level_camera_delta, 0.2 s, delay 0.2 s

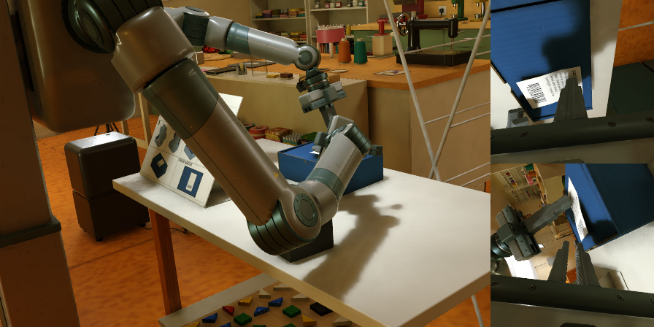R 157 393 1404, -16 25 96, -40 87 -29, 14. L 228 423 1489, 28 93 -22, 80 -10 59, 0. Base. Camera 516, -3 29 96, 100 10 0

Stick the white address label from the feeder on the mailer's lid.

R532453452500500500500 L495493496500500500500 B500500500
